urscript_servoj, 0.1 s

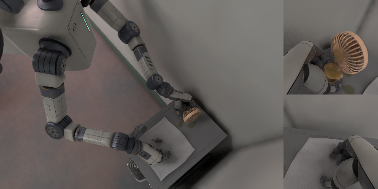R joints -11 36 15 102 36 -45 57, 465 -363 21, 46 44 -77, 69 -73 -1, 29, tips 15 17 124, 15 77 125, 6 44 75, -10 40 66, -21 39 60. L joints 48 -13 -75 47 164 39 -47, 561 -206 15, 34 -69 -64, -92 -39 -7, 24, tips 16 -18 124, 15 -71 125, 6 -44 71, -10 -40 63, -21 -39 57. Torso joints 378. Camera 440 -467 855, -12 38 -92, 99 13 -7
servoj([-0.2002, 0.6369, 0.2586, 1.7860, 0.6317, -0.7928, 0.9982]) # right
rq_move(179) # right
set_thumb([0.015, 0.017, 0.124]) # right
set_index([0.015, 0.077, 0.125]) # right
set_middle([0.006, 0.044, 0.075]) # right
set_ring([-0.010, 0.040, 0.066]) # right
set_little([-0.021, 0.039, 0.060]) # right
servoj([0.8309, -0.2229, -1.3072, 0.8225, 2.8615, 0.6818, -0.8154]) # left
rq_move(191) # left
set_thumb([0.016, -0.018, 0.124]) # left
set_index([0.015, -0.071, 0.125]) # left
set_middle([0.006, -0.044, 0.071]) # left
set_ring([-0.010, -0.040, 0.063]) # left
set_little([-0.021, -0.039, 0.057]) # left
set_torso([0.378])

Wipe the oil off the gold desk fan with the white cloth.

servoj([-0.2000, 0.6327, 0.2549, 1.7774, 0.6300, -0.7832, 0.9941]) # right
set_thumb([0.015, 0.016, 0.125]) # right
set_ring([-0.010, 0.040, 0.065]) # right
set_little([-0.021, 0.038, 0.060]) # right
servoj([0.8310, -0.2234, -1.3073, 0.8217, 2.8601, 0.6813, -0.8147]) # left
rq_move(231) # left
set_thumb([0.017, -0.042, 0.118]) # left
set_index([0.018, -0.048, 0.118]) # left
set_middle([0.006, -0.044, 0.068]) # left
set_ring([-0.010, -0.040, 0.061]) # left
set_little([-0.020, -0.039, 0.055]) # left
